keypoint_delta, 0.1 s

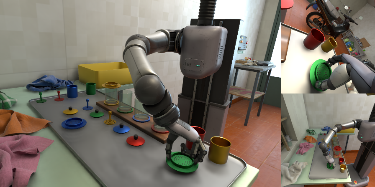R 125 297 417, 0 100 0, 99 0 -13, 54, tips 13 6 105, 20 72 105, 5 72 105, -8 34 54. Base. Camera 327, 2 30 95, 100 -6 0

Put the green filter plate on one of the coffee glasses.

R497465504516500498485500502t501515499i500492500m500491499r500500499 B500500500
